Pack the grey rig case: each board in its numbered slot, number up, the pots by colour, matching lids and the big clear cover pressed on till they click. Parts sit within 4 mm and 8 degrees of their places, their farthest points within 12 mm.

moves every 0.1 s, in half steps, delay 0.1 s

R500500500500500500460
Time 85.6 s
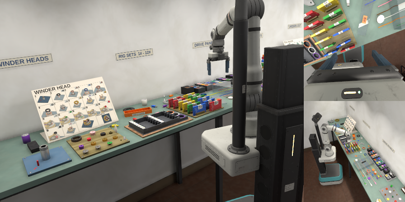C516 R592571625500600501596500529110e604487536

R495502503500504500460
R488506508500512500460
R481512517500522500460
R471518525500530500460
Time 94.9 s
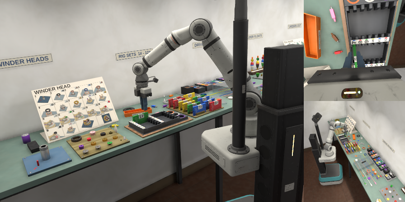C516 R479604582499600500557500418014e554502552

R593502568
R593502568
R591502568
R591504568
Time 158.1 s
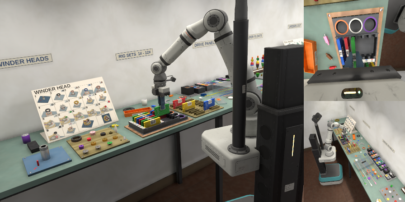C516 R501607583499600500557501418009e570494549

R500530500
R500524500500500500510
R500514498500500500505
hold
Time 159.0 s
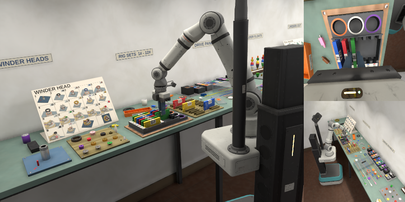C516 R501614583499600500557501418014e567496551

R525452519
R550454538
R569472553
R578494561500500500507
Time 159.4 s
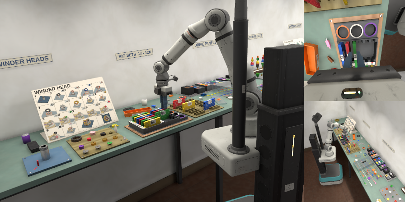C516 R506605587499600500557501418014e574493549

R581504566
R583506566
R584504564
R582504564
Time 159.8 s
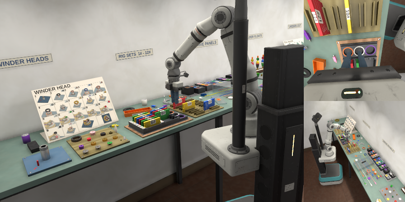C516 R523604601498600500557501418021e582491552

R576506561
R566504553
R548502537
R530502524
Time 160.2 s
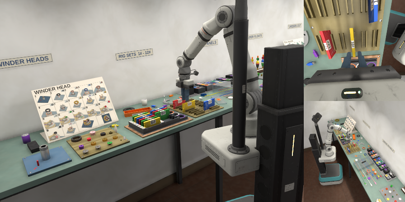C516 R540605614499600500557501418021e587491555

hold
R503500505
hold
hold
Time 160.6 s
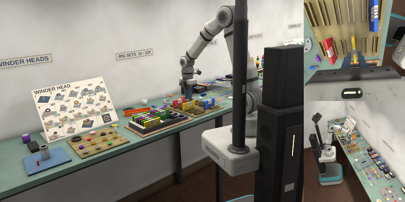C516 R544605617499600501557501418021e588491556

R500510500
R500520500
R500532500
R500538500
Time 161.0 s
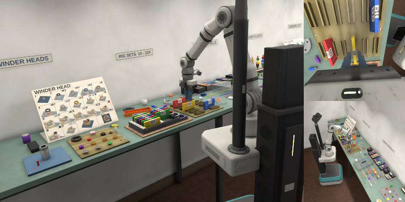C516 R544607617499600501557501418021e587491557

R500530500
R500518500
R500508500
hold
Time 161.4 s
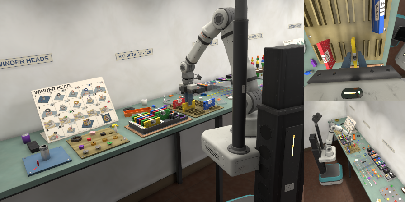C516 R544614617499600501557501418021e585493560

hold
R500500500500500498479
hold
R500500500500500500500
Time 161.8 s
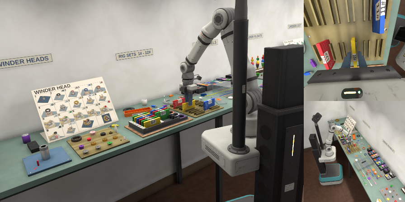C516 R544614617500600501557501418021e585493561

hold
hold
hold
R500480498
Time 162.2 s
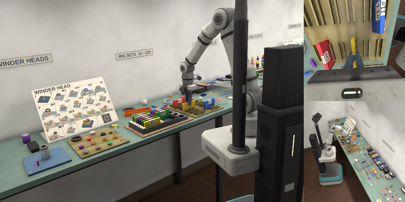C516 R544614617500600501557501418009e585493561

R500456498
R497424495
R488410488
R464432463
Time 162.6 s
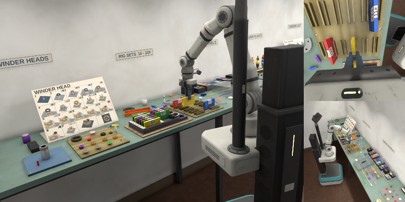C516 R543603616500600501557501418009e588491556

R438466440
R424490427
R421498422
R421500422
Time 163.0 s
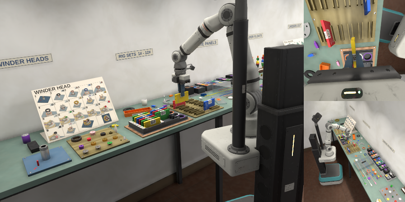C516 R530596603500600501557501418009e589489548

R421500422
R421502422
R424506425
R434522437
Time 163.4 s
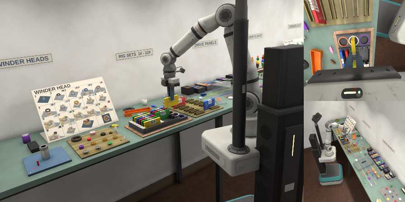C516 R513596586500600501557501418009e584490545

R450540450
R471542472
R489534492
R500518500
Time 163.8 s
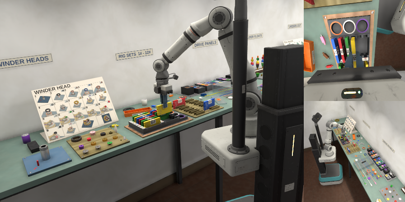C516 R504603578500600501557501418009e576492546

hold
hold
hold
R500510500
R500522500
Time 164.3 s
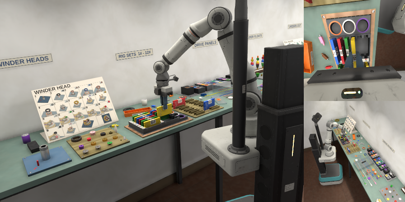C516 R504604578499600500557501418009e575492546

R500532500
R500532500
R500530500
R500524500502500500510
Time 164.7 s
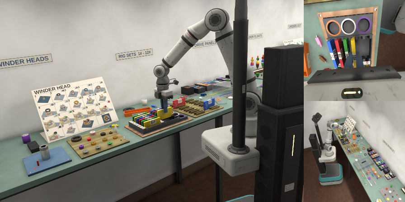C516 R504610578499600500557501418009e571493548

R502514500500500500505
hold
hold
hold
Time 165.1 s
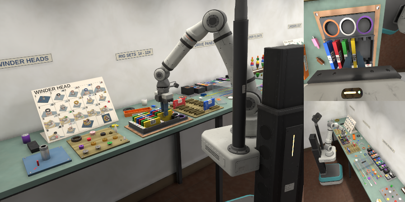C516 R505614578499600500557501418014e570494548

hold
hold
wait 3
R500480500
R504458503
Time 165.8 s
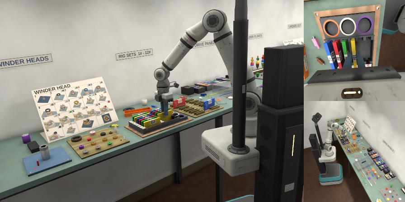C516 R505614578499600500557501418014e570494548

R530448516502498500500
R559454533
R583474546500498500500
R592492552500496500507
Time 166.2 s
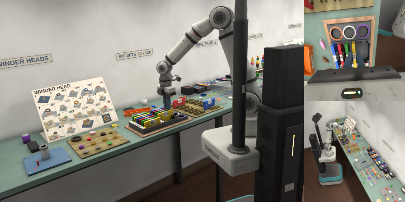C516 R511604581499600501558501418014e579491546

R596502554
R596504554500498500500
R598504555500496498500
R598504555500496498500
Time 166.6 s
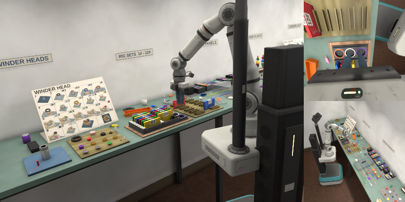C516 R531604593499600501559502419021e589489545

R598504555
R595504556500498498500
R595504556500496498500
R595504556
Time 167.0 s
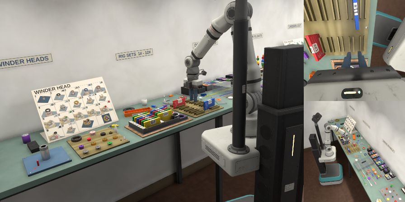C516 R552604605499600501561501421021e595488545

R590504551502496500500
R581504545
R559502533500498498500
R536502523
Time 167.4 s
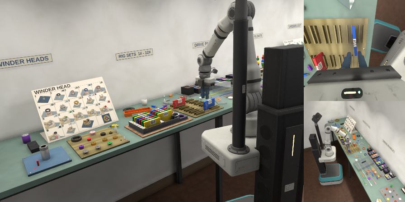C516 R571605616499600501563502422021e599488548

R516500511
hold
R500500500
hold
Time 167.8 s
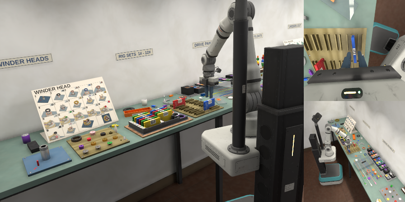C516 R576605619499600501563501423021e599488549

R500502500
R500510500
R500520500
R500530502
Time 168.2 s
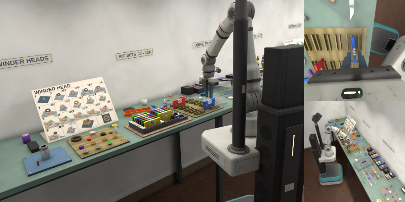C516 R576606619500600501563501423021e599488550

R500536502
R500532500
R500520500
R500508500
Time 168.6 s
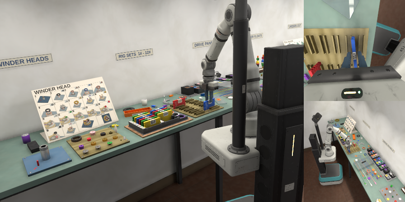C516 R576613619500600501563501423021e597489555

hold
hold
R500498500500500500479
hold
R500500500
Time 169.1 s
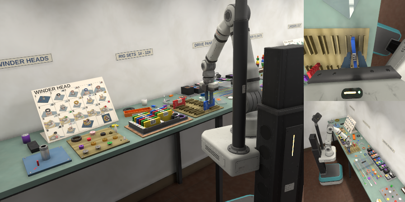C516 R576614619500600501563501423021e597490556

hold
hold
hold
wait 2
R500480500
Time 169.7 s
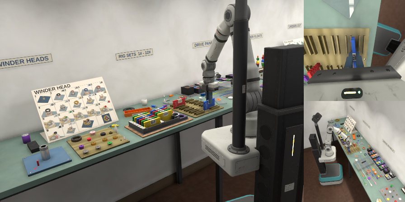C516 R576614619500600501563501423009e597490556

R500454498
R495424495
R484410489
R455432469
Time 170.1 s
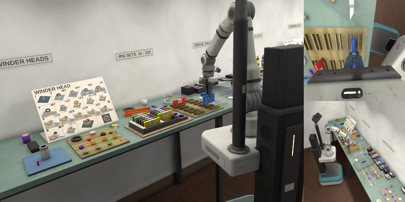C516 R575602618500600501563501423009e599488549

R426468450500502500500
R410492439500504500500
R406498436
R406502436498504502500
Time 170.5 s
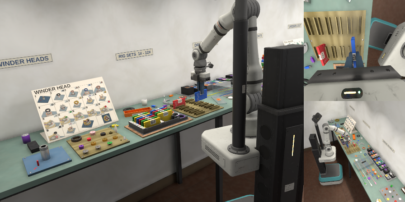C516 R559595607500600502562501421009e601487540

R406502438
R406502438500504502500
R406502436
R406502436500504502500
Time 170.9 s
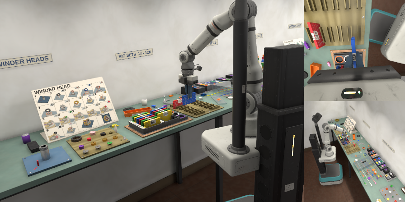C516 R539595594500600502560501420009e598487539

R404502438
R404502438498502502500
R408504438498504502500
R420522447
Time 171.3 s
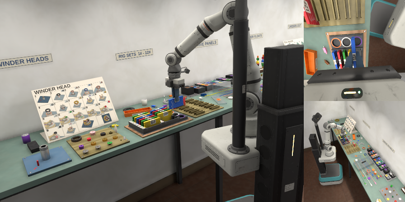C516 R519596580499600501558501419009e590488541

R437538458
R464542477
R487536492
R498520500
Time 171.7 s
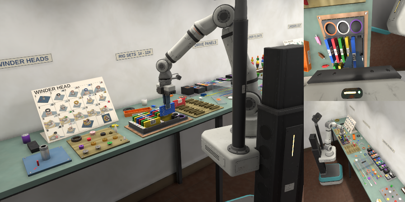C516 R508603573499600501557501418009e580490543

hold
R500500500
hold
R500502500
R500510500
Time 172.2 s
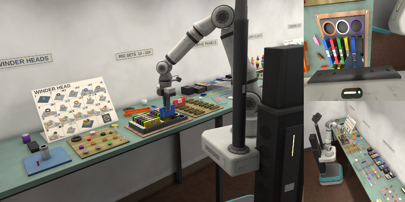C516 R508604573499600500557501418009e578491544

R500522500
R500530500
R500534500
R500530500
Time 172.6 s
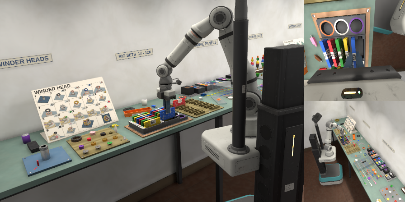C516 R508609573499600500557501418009e576492545

R500524500500500500510
R500512500500500500505
hold
hold
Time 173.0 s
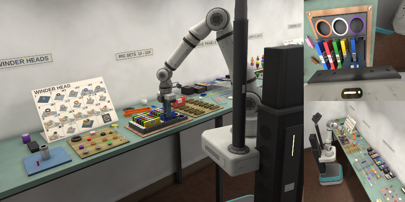C516 R508614573499600500557501418019e573493546

R500500500
hold
hold
hold
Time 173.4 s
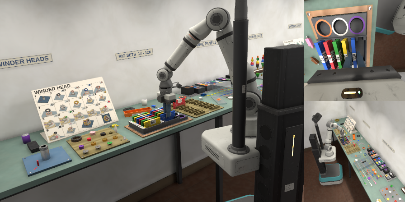C516 R508614573499600500557501418014e573493546

R500480500
R501462504
R511450528
R522454559
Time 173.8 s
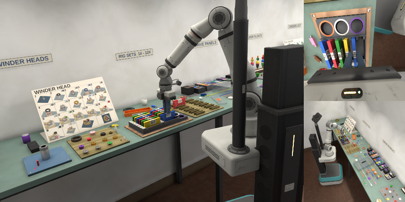C516 R508608574499600500557501418014e575492545

R531472583
R536494594500502500507
R536504600
R536504600
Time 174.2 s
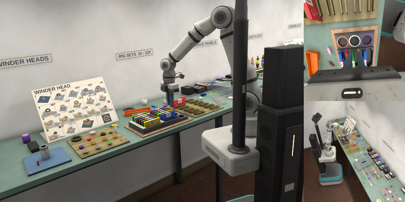C516 R515604592498600500557501418014e579491548

R538504601
R536504600
R536504602502500498500
R537504598
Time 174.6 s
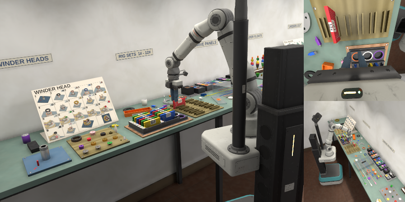C516 R523604613499600500557501418021e579493557

R534504592
R530504581
R522502559
R514502535
